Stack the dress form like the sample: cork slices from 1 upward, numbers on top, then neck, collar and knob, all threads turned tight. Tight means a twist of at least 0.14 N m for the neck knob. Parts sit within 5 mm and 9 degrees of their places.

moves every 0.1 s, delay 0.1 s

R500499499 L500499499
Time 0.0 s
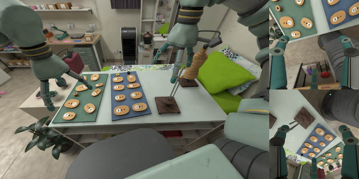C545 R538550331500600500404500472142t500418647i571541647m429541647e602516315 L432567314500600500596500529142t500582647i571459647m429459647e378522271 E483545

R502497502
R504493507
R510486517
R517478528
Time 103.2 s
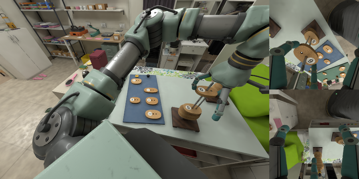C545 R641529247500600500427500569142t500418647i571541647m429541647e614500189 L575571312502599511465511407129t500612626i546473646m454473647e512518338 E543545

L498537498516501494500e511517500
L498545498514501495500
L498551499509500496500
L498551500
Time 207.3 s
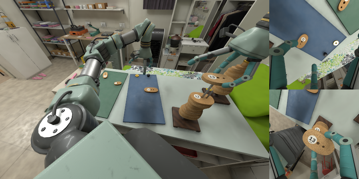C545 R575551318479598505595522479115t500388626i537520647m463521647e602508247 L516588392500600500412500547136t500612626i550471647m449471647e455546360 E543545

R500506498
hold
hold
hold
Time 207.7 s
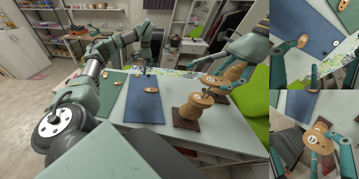C545 R576554318479598505595522479115t500388626i537520647m463521647e603510247 L516588391500600500412500547136t500612626i550471647m449471647e455546360 E543545

R499506498
R499514498
R500522498
R500523498
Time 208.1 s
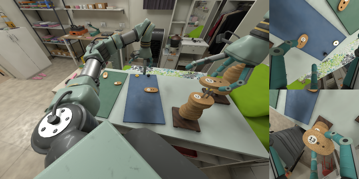C545 R575556318479598505595522479115t500388626i537520647m463521647e604511247 L516588392500600500412500547136t500612626i550471647m449471647e455546360 E543545

R500520498
R500515498
R500509498
hold
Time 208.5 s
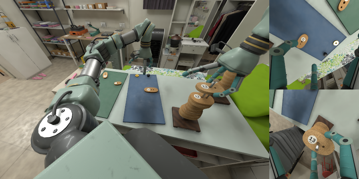C545 R575564318479598505595522479115t500388626i537520647m463521647e606516247 L516588391500600500412500547136t500612626i550471647m449471647e455546360 E543545

hold
hold
R499504498
R499510498
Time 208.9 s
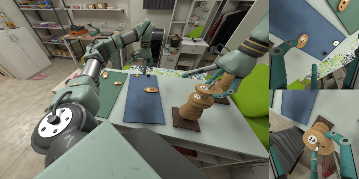C545 R575565318479598505595522479115t500388626i537520647m463521647e607516247 L516588391500600500412500547136t500612626i550471647m449471647e455546360 E543545

R500519498
R500523499
R500523499
R500518498
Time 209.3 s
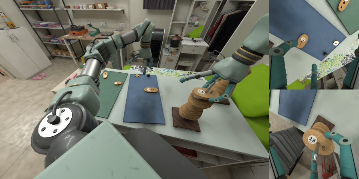C545 R575572318479598505595522479115t500388626i537520647m463521647e609520247 L516588392500600500412500547136t500612626i550471647m449471647e455546360 E543545

R500510498
hold
R500500498
hold
R500499498
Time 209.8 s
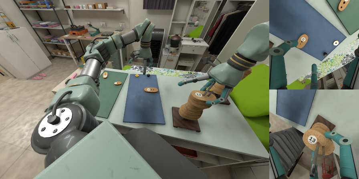C545 R575576318479598505595522479115t500388626i537520647m463521647e610523248 L516588391500600500412500547136t500612626i550471647m449471647e455546360 E543545

Ri510506500m490506500
Ri518511499m482511499
Ri521512499m479512499
Ri514508498m487507498
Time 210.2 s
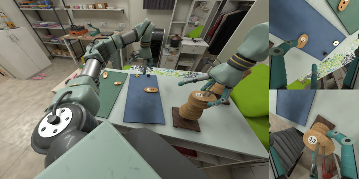C545 R575576318479598505595522479131t500388626i547526648m453528647e610523248 L516588392500600500412500547136t500612626i550471647m449471647e455546360 E543545

Ri499500499m501499499
Ri493497500m507496500
Ri492496501m507496501
Ri495498500m505497500
